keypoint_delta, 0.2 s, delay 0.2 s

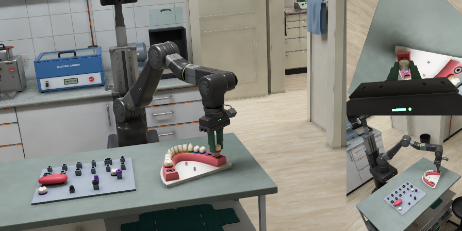R 100 610 1527, 1 100 0, -72 0 -69, 28. Base. Camera 1567, -3 30 95, 100 8 0

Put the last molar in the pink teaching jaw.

R500509500494501494508501507 B500500500
